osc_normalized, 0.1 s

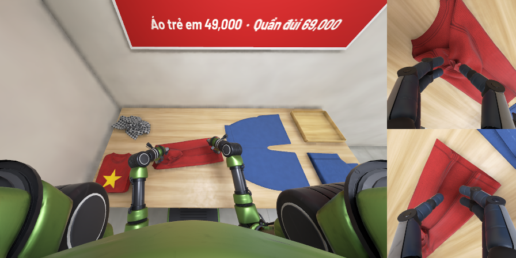R 464 -130 889, 27 3 -96, -67 -71 -21, 28, tips 0 -23 146, 12 22 147, -12 22 147. L 398 192 897, 23 -3 -97, 68 -71 18, 27, tips 0 23 146, 12 -22 147, -12 -22 147. Base. Head 0 57. Camera 101 0 1678, 54 0 -84, 0 -100 0

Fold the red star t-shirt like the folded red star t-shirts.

[-0.032, 0.071, 0.011, -0.023, 0.023, 0.062, 0.56, 0.000, 0.000, 0.000, 0.000, 0.000, 0.000, 0.000, 0.000, 0.000, 0.045, 0.021, 0.005, 0.011, 0.021, -0.046, 0.56, 0.000, 0.000, 0.000, 0.000, 0.000, 0.000, 0.000, 0.000, 0.000, 0.000, 0.000, 0.000, 0.000, 0.000]
